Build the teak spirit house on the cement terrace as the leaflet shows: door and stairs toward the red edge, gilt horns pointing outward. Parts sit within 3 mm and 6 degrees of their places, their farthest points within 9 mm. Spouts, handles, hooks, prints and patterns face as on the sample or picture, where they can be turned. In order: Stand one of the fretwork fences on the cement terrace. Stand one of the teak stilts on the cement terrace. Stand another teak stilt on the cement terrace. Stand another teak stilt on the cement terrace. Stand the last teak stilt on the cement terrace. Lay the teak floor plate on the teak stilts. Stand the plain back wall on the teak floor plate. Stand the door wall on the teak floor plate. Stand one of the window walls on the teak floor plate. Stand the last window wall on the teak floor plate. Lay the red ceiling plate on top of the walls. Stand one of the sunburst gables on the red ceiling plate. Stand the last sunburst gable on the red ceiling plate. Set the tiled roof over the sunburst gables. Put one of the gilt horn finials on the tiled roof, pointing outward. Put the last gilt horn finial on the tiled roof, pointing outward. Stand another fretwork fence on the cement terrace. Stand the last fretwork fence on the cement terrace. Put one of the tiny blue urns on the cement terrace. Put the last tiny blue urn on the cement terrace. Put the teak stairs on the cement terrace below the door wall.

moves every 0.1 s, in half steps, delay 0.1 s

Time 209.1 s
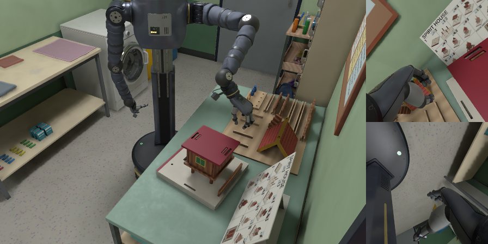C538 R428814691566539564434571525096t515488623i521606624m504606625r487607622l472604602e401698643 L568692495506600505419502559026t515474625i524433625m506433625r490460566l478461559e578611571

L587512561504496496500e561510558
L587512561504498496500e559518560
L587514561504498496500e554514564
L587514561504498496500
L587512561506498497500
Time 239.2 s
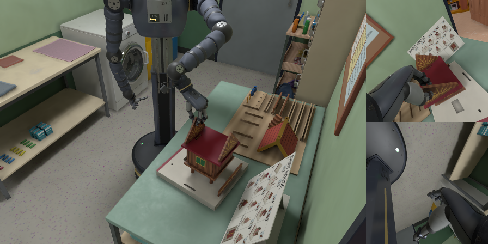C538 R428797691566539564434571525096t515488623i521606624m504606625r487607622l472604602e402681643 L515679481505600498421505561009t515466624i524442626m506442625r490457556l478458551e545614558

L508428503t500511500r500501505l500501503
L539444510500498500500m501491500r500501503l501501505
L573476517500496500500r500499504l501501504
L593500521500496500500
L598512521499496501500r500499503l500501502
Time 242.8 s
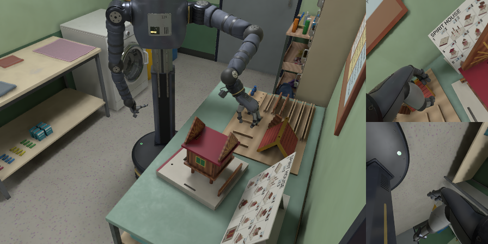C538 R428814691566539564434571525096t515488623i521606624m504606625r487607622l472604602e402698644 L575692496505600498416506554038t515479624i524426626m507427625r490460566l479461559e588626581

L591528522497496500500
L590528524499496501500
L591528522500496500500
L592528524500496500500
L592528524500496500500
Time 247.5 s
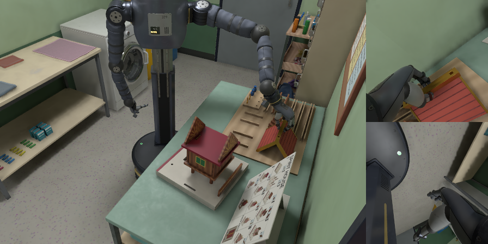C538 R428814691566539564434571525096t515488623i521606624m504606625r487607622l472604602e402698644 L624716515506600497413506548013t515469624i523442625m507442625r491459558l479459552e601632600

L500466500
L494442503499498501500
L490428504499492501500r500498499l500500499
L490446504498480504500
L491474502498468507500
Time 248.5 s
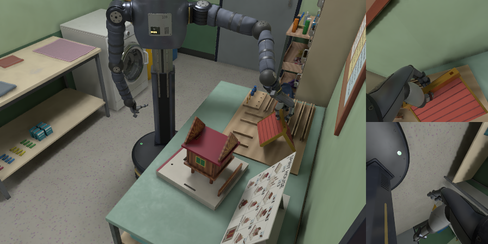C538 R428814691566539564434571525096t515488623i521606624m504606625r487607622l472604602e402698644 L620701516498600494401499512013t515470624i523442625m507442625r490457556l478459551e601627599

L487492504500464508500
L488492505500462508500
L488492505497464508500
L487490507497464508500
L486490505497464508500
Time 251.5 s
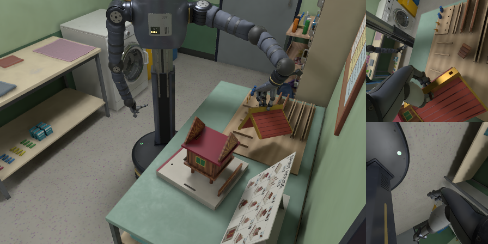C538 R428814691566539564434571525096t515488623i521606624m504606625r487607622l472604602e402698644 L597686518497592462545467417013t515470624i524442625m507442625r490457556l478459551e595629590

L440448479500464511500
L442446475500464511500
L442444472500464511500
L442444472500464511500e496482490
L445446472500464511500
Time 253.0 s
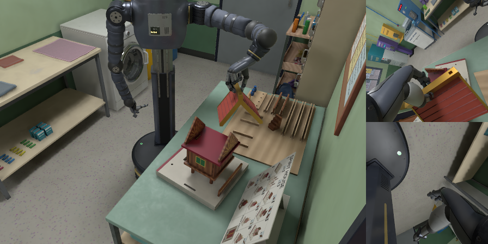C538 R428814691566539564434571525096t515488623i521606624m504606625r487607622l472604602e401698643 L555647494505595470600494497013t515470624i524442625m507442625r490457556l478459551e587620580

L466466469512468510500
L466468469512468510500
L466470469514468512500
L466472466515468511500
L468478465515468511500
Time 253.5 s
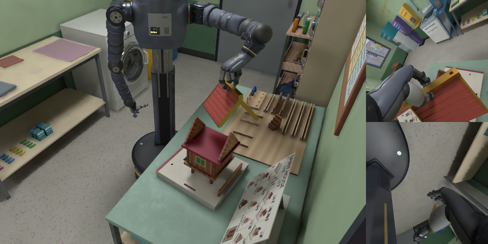C538 R428814691566539564434571525096t515488623i521606624m504606625r487607622l472604602e401698643 L546639486501599484596503528013t515470624i524442625m507442625r490457556l478459551e579615572

L467486467512466510500
L472496469512466510500
L473506471511468509500
L472528466505466506500
L470552465501464501500
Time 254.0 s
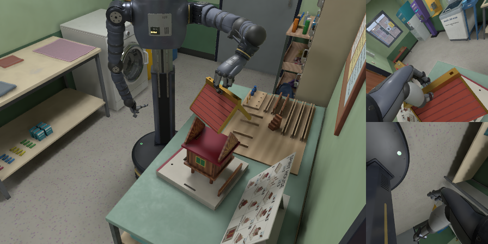C538 R428814691566539564434571525096t515488623i521606624m504606625r487607622l472604602e401698643 L538638478495600496584506554013t515470624i524442625m507442625r490457556l478459551e569612566

L474574469500464500500
L481582474499468499500
L489566483499476499500
L493540490499484499500
L497516497
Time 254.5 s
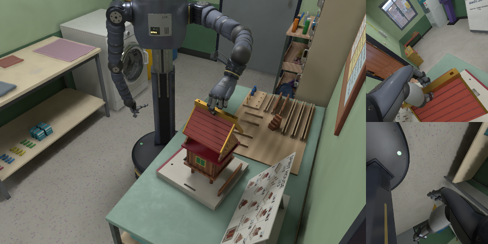C538 R428814691566539564434571525096t515488623i521606624m504606625r487607622l472604602e401698643 L532657470496600495563506578013t515470624i524442625m507442625r490457556l478459551e569620565

L499504501
hold
hold
hold
hold
hold
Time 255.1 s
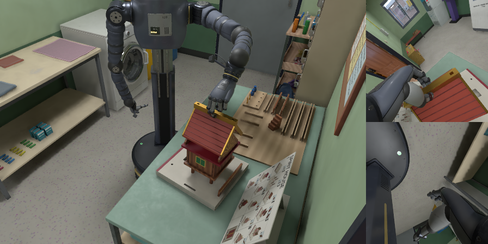C538 R428814691566539564434571525096t515488623i521606624m504606625r487607622l472604602e401698643 L532659469497600495561506579013t515470624i524442625m507442625r490457556l478459551e569622565

L501494501
hold
hold
hold
L497506500500498500500
L496516501501498499500
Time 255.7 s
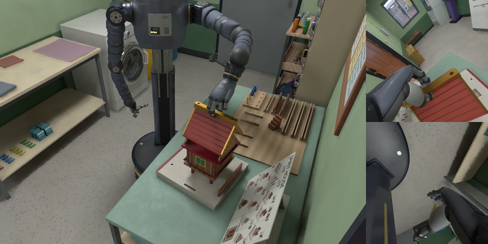C538 R428814691566539564434571525096t515488623i521606624m504606625r487607622l472604602e401698643 L532659469497600495561506579013t515470624i524442625m507442625r490457556l478459551e569621565

L494522500500498497500
L494524500500498497500
L496524501
L499520501
L499514501
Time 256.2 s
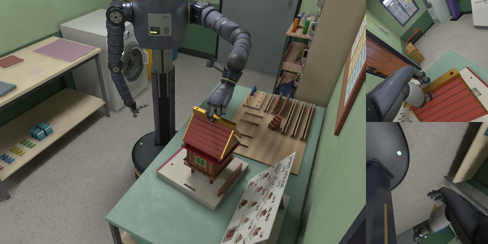C538 R428814691566539564434571525096t515488623i521606624m504606625r487607622l472604602e401698643 L531665469498600495560505580013t515470624i524442625m507442625r490457556l478459551e568624565

L499512501
L499512501
L500510500
L500506500
L501504501
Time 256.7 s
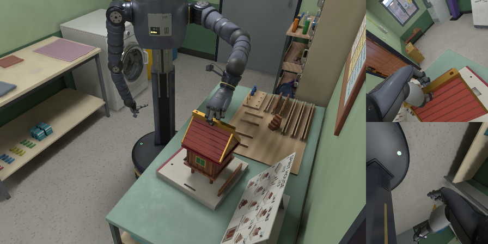C538 R428814691566539564434571525096t515488623i521606624m504606625r487607622l472604602e401698643 L531668469498600495560505580013t515470624i524442625m507442625r490457556l478459551e568626565

hold
hold
L501506501t503473489i498511496m498514493
L501512501t504471488i498512495m498515492
L501518501t504469487i497514495m499516492
L503522500
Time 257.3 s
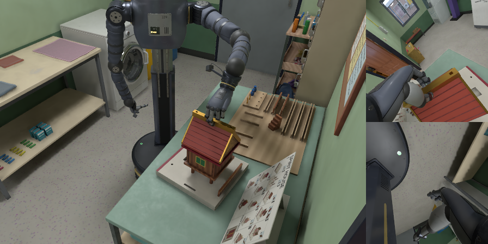C538 R428814691566539564434571525096t515488623i521606624m504606625r487607622l472604602e401698643 L531669469498600495560505580012t514469624i524442625m505442625r490457556l478459551e568626565

L503528500
L503534500
L503538500i497515494
L503544500
L503548500
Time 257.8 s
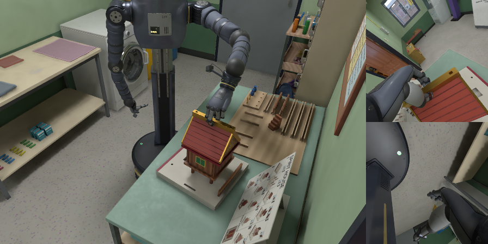C538 R428814692566539564434571525096t515488623i521606624m504606625r487607622l472604602e401698643 L531669469498600493560507580011t515468624i523442625m507442625r490457556l478459551e568627566

L504542499
L504542499
L506546500
L506550500
L506554500
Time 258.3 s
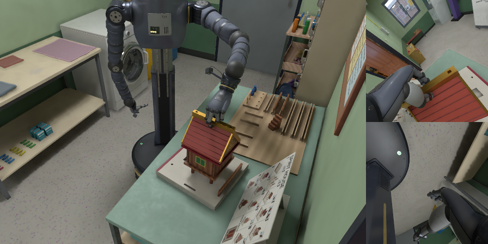C538 R428814692566539564434571525096t515488623i521606624m504606625r487607622l472604602e401698643 L530671469498600493560507580011t514470624i522444625m507443623r490457556l478459551e568628566

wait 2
L506550500
L506540500
L506530500
L506524500
L506518500
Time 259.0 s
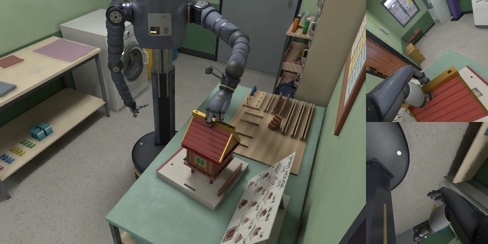C538 R428814691566539564434571525096t515488623i521606624m504606625r487607622l472604602e401699643 L530671469498600494560506580012t514470624i522443625m507443623r490457556l478459551e568628566

L506514500
L506512500
L503508500
hold
Li499514494m498515494
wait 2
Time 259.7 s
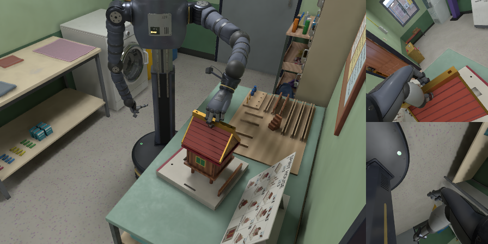C538 R428814691566539564434571525096t515488623i521606624m504606625r487607622l472604602e401698643 L531671469498600494560506580012t514470624i523443625m507443624r490457556l478459551e568627566

Lt502483495i498507497m499508497
L503506500t500499500i499500500m501500500
L503506500501500499500t500501500i499498500m501498500
L503502500t500502500i500497500m501497500
L501488501t500503500i500497500m500497500
L503472503t500506500i500492500m500493500r500501502l500501501
L508454514499504499500t500503500m499493500r500504504l501502505
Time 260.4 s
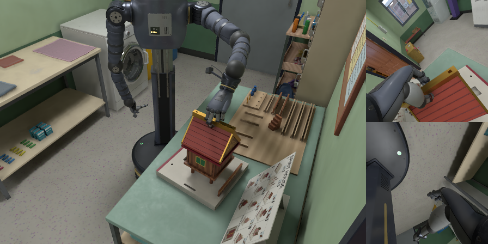C538 R428814691566539564434571525096t515488623i521606624m504606625r487607622l472604602e401698643 L531670469499600495560505580018t514473624i523440625m507439625r490457556l478459551e568627566

L516448532497510500500t500501500i501494500r500501505l500501504
L529478558496518501500t501498500i501498500r500501503
L542514578494526500500r500499504l501501504
L549534588494528500500m500500501r500500504l501501504
L549536588494528500500l501501504
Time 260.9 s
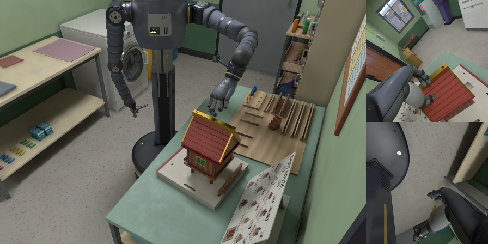C538 R428814691566539564434571525096t515488623i521606624m504606625r487607622l472604602e401698643 L537664481499600492570507571027t515475624i524433625m506432625r490459561l478460556e581626574

L543532585494524500500r500500502
L538530579496520498500r500500502
L529522558497516500500r500501501
L518514535500510500500r500501501
L508508514
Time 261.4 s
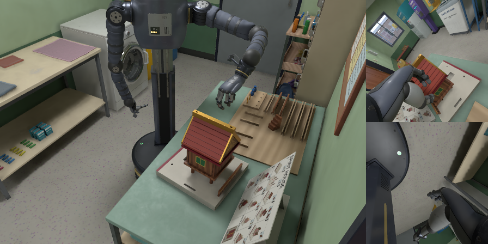C538 R428814691566539564434571525096t515488623i521606624m504606625r487607622l472604602e401698643 L548672502497599487583510555026t515474624i524433625m506432626r490459565l479461559e597630593

hold
hold
L500500500
hold
hold
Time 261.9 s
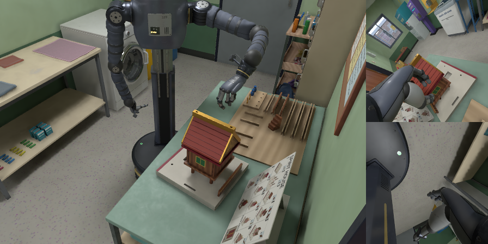C538 R428814691566539564434571525096t515488623i521606624m504606625r487607622l472604602e401698643 L549673504497599487584509553026t515474624i524433625m506432626r490460566l479461560e598631594

hold
L500502500
L500502500
hold
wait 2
Lt500504501i500494502m500504497
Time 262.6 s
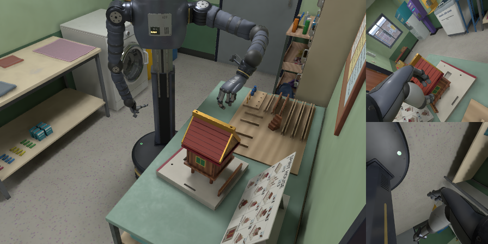C538 R428814691566539564434571525096t515488623i521606624m504606625r487607622l472604602e401698643 L549673504497599487584509554026t515474624i524433625m506432626r490460566l479461560e598631594

Lt500515502i498482503m499516486
Lt500528501i497470501m499521469
Lt500532498i494471497m500518459
Lt500524496i494480495m501508465
Lt500513497i495491497m501503484
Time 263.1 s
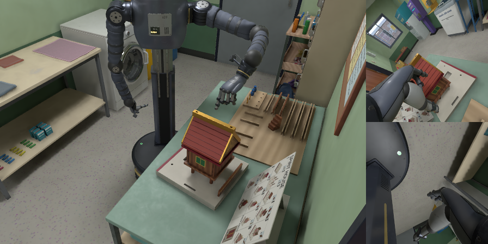C538 R428814691566539564434571525096t515488623i521606624m504606625r487607622l472604602e401698643 L549673504497599487584509553060t515504625i519401626m506456587r490460566l479461560e598631594

Li497494498m500501494
Lm500500497
hold
L504502507499502501500t500488501i500509501
L509508519497506500500i500512502
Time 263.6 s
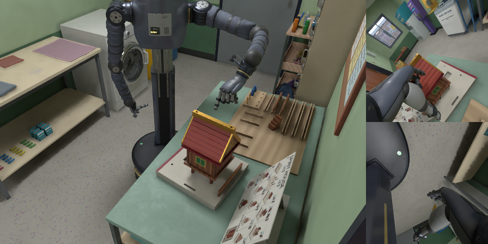C538 R428814691566539564434571525096t515488623i521606624m504606625r487607622l472604602e401698643 L549673504497599487584509553071t515512623i515395624m506457575r490460566l479461560e598631594

L520518539497512500500t500487501i500512501
L534530564496518498500t500488500i500512500
L545536581494524500500t500487500i500511500
L547540590494526500500t500488500i500511500
L547542590494526500500t500488500i500512500
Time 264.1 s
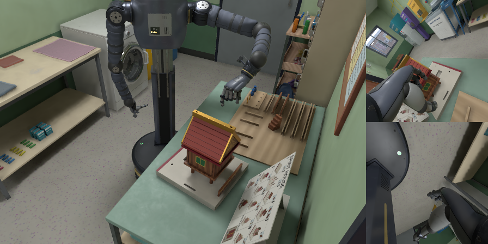C538 R428814691566539564434571525096t515488623i521606624m504606625r487607622l472604602e401698643 L557680519495599483592511539040t515491624i515415626m506457575r490460566l479461560e604631607

L546542591496528498500t500490500i500512500
L546542591496528498500t500491500i500512500
L547542590494526500500t500492500
L547542590493526498500t500492500i500506500
L549542591493528498500t500499499i500505499
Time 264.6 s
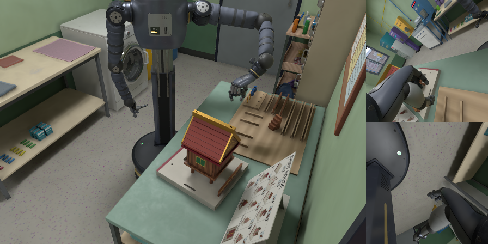C538 R428814691566539564434571525096t515488623i521606624m504606625r487607622l472604602e401698643 L570692544492597479598511514017t515476624i515431626m506457575r490460566l479461560e610626626

L549542591496528498500t501489497i502515496m500500497r500500498l500499498
L549542588496528498500t500498499i500503499m500500499r499500500l500499500
L547542590493528498500t501490498i501508498m500500498r500500499l500500499
L547542590493528498500t499503502i498493502m500500502r500500501l500500501
L547542590494528500500t500499500i500501500m500500501
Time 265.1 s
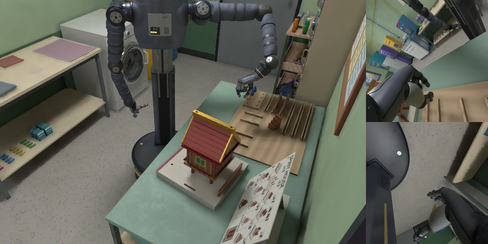C538 R428814691566539564434571525096t515488623i521606624m504606625r487607622l472604602e401698643 L583703569487596476599510488003t516467623i517442623m506457573r490460565l478461559e611617638

L547542590494528500500t499505502i498493502r500500501
L549542588494528497500i499496501
L547542590494526497500
L546542588493526498500
L545540584494526500500
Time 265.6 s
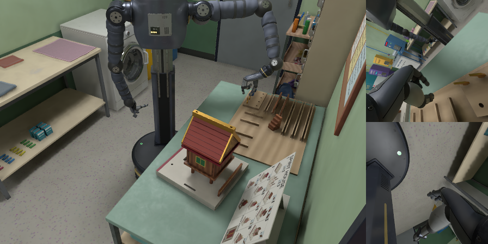C538 R428814691566539564434571525096t515488623i521606624m504606625r487607622l472604602e401698643 L596715594482595474593508463011t515472625i515435625m506457574r490460566l478461559e611612642

L537532569496522498500
L525522548499514499500
L515512525499508499500
hold
hold
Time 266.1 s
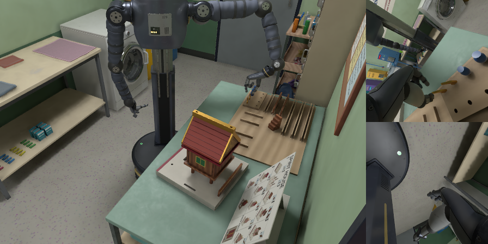C538 R428814691566539564434571525096t515488623i521606624m504606625r487607622l472604602e401698643 L603721607478594473586506450011t515472625i515435625m506457574r490460566l478461559e611612642

hold
L500500500
L500502500
L499510499500502500500
L497520497
L497534497500502500500
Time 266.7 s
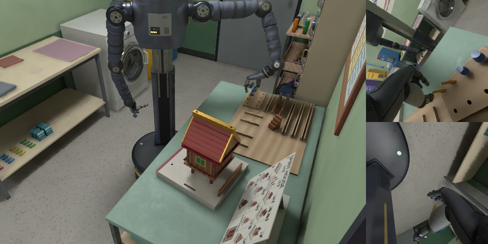C538 R428814691566539564434571525096t515488623i521606624m504606625r487607622l472604602e401698643 L603722607478594474586505449011t515472625i515435625m506457574r490460566l478461559e611613642

L497544497
L499548499
L500546500
L499536501
L499526501500500500500
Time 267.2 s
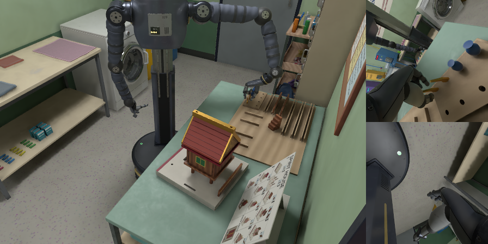C538 R428814691566539564434571525096t515488623i521606624m504606625r487607622l472604602e401698643 L603732607478594474586506448011t515472625i515435625m506457574r490460566l478461559e611622637

L500514500
hold
hold
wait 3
L499498499
hold
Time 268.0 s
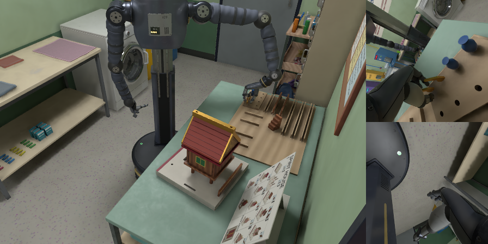C538 R428814691566539564434571525096t515488623i521606624m504606625r487607622l472604602e401698643 L603737607478594474585506448011t515472625i515435625m506457574r490460566l478461559e611625636

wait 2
Lt500493500i500505500
hold
Lt500493500i501506500
Lt500494500i501506500
Lt500494500i501506500
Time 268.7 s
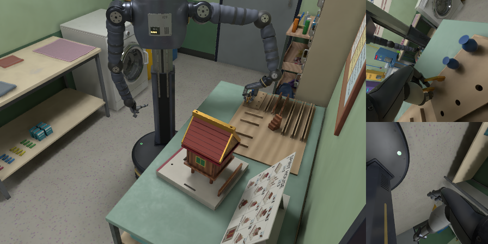C538 R428814691566539564434571525096t515488623i521606624m504606625r487607622l472604602e401698643 L602737607478594474585506448003t515466625i515440626m506457574r490460566l478461559e611625636

Lt500494500i500506500
Li500505500
Lt501495498i501505498
Lt501491496i502510496m500500497r500500498l501500498
Lt501487495i502512495r500500497
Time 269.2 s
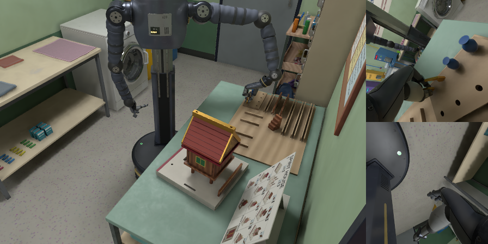C538 R428814691566539564434571525096t515488623i521606624m504606625r487607622l472604602e401698643 L602737607478594474585506448000t515462625i516444627m506457574r490460566l478461559e611625636

Lm500500497l501500497
Li502512496m500500497r500500497
Lt502487496m500500497r500500497l501500498
Lm500500497l500500498
Li502513495m500500497r500500497l500500498
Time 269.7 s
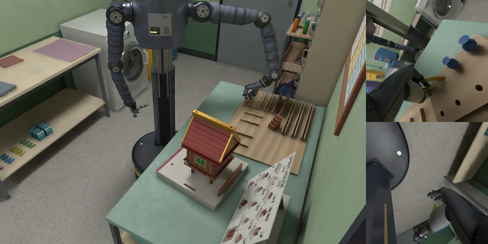C538 R428814691566539564434571525096t515488623i521606624m504606625r487607622l472604602e401698643 L602737607478594474585506448000t515461624i516445626m506456569r490460562l479461556e611625636

hold
Lm500500497r500499497l500499498
hold
L500492500
L500476500i502512495m500499498r500499498l500499498
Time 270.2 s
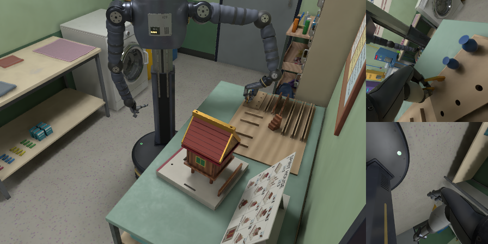C538 R428814691566539564434571525096t515488623i521606624m504606625r487607622l472604602e401698643 L602737607478594474585506448000t515461625i516445626m506456565r490459558l479460553e611625636

L497452494500498500500
L493426487500496500500
L487414471500490500500r499498499e501446537
L478414450500482500500
L473418435499478501500
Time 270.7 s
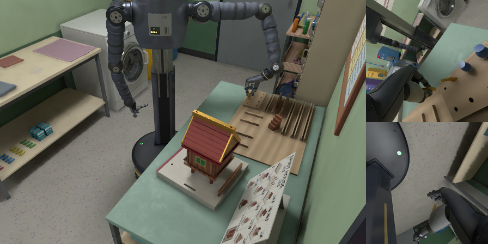C538 R428814691566539564434571525096t515488623i521606624m504606625r487607622l472604602e401698643 L601722603479594473588505452000t515461625i516445626m506455563r490458556l478459551e611614642

L473420432500476503500
L473420430501476501500
L473418430500476500500
L472418431499476501500
L472420431499476501500
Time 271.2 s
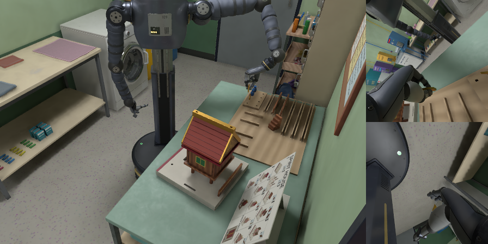C538 R428814691566539564434571525096t515488623i521606624m504606625r487607622l472604602e401698643 L594700585486594469596506472000t515461625i516445626m506455563r490457556l478459551e609606648

L472420431500476500500
L472420431500476500500
L473420430499476501500
L472420431499476501500
L470424429500476500500
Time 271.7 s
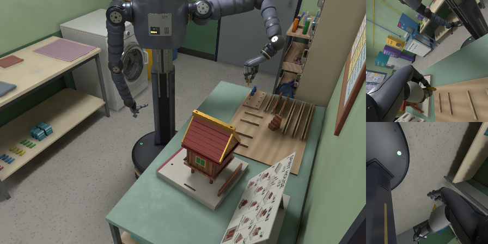C538 R428814691566539564434571525096t515488623i521606624m504606625r487607622l472604602e402698643 L587677565493594467600506494000t515461625i516445626m506455563r490457556l478459551e609604649

L471428424500474500500
L468438418499474501500
L466450409499474501500
L463464404500474500500
L460478401500474500500
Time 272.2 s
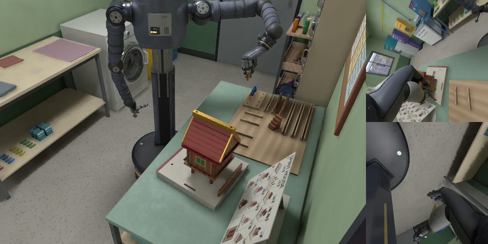C538 R428814691566539564434571525096t515488623i521606624m504606625r487607622l472604602e402698643 L579659544501594466598506518000t515461625i516445626m506455563r490457556l478459551e611613639

L460490398500474500500e486568405
L459498396499474499500
L458500398499474499500
L459502399500474500500
L460502398499474499500
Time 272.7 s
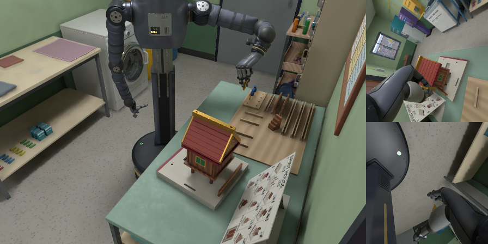C538 R428814691566539564434571525096t515488623i521606624m504606625r487607622l472604602e402698644 L568656516509594467591505541000t515461625i516445626m506455563r490457556l478459551e606631612

L460504398499474499500
L458502398499476499500
L460502398499478499500
L460504398499478499500
L460504398499478499500
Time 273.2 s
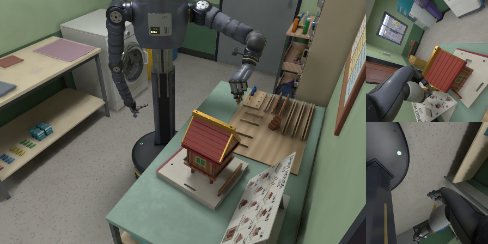C538 R428814691566539564434571525096t515488623i521606624m504606625r487607622l472604602e402698644 L557656487517594470579505561000t515461625i516445626m506455563r490457556l478459551e591635586

L462504399499478499500
L463504404499478499500
L471502421499482499500
L481502447499488499500
L493502471499492499500
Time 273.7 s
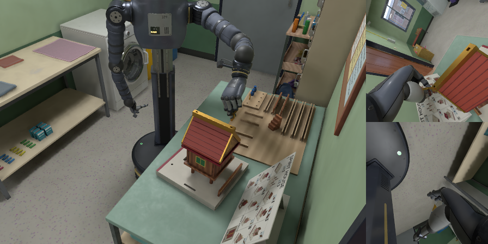C538 R428814691566539564434571525096t515488623i521606624m504606625r487607622l472604602e402698644 L547656461522594474565505575000t515461625i516445626m506455563r490457556l478459551e568630566

L500502489
hold
hold
hold
hold
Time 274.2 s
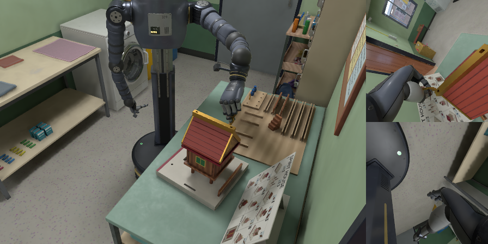C538 R428814691566539564434571525096t515488623i521606624m504606625r487607622l472604602e402698644 L546656457523594475563505578000t515461625i516445626m506455563r490457556l478459551e563628563

L501502501499498499500
L504504502496494498500
L504506502494492500500
L504510502494492500500
L501512501494494500500
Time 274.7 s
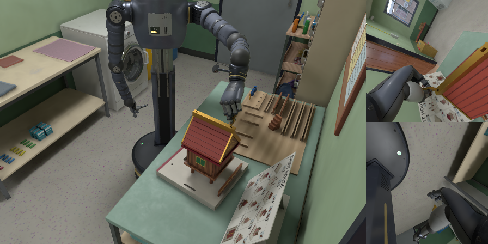C538 R428814691566539564434571525096t515488623i521606624m504606625r487607622l472604602e402698644 L547657457525593473560507580000t515461625i516445626m506455563r490457556l478459551e565629564

L501514501
L500514500
L500510500
hold
L500504500
